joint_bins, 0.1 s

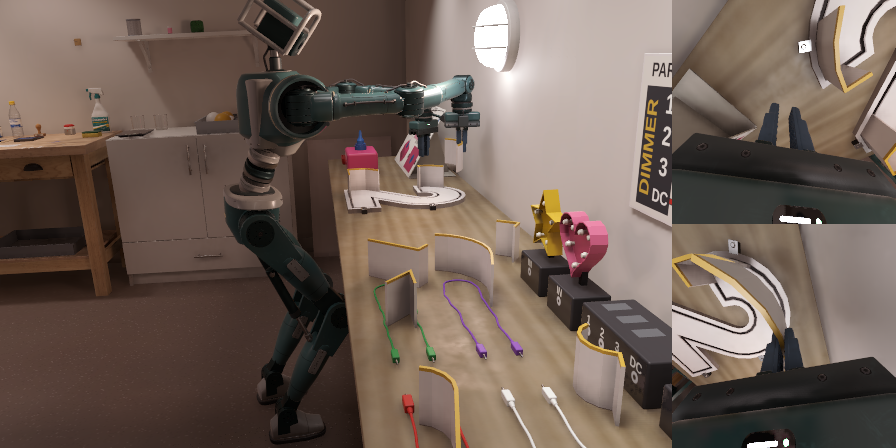R joints 89 13 -82 47 -96 96 -33, 615 -126 171, 0 -1 -100, 92 -39 0, 5. L joints 89 16 -93 58 91 -87 -26, 589 111 124, 0 0 -100, -93 -38 0, 16. Torso joints 359. Base. Camera -342 -1827 494, 27 92 -28, 95 -30 -5

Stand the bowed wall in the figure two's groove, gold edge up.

123 128 126 129 126 123 129 15 128 128 128 128 128 128 128 37 128 128 128 128
